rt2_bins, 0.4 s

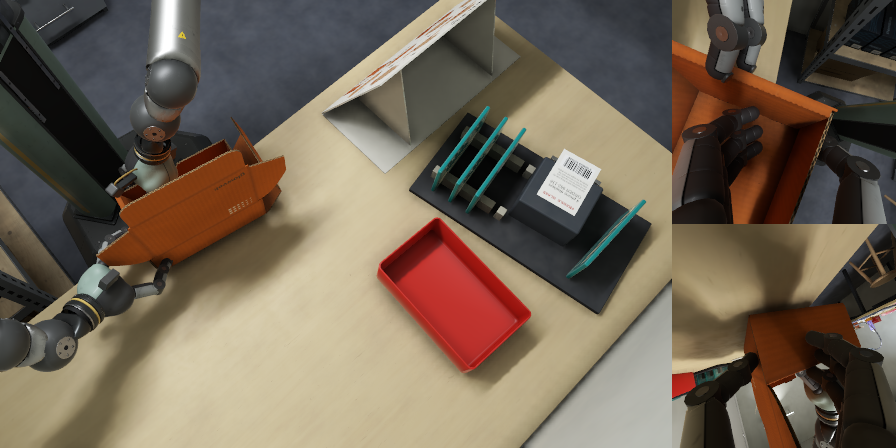R 336 -345 885, 21 84 -50, -89 38 26, 64, tips 0 -38 145, 23 33 146, 0 43 147, -23 34 146. L 297 -243 866, -27 -30 -91, -87 49 10, 50, tips 0 36 145, 23 -36 146, 0 -32 146, -23 -33 146. Base. Camera 734 -577 1838, -7 34 -94, 98 19 -1

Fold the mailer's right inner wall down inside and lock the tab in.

0 141 127 128 128 127 148 165 128 121 130 128 130 129 128 131 129 128 130 129 134 123 128 129 128 148 151 128 129 128 128 128 128 128 127 128 128 127 128 128 128 128
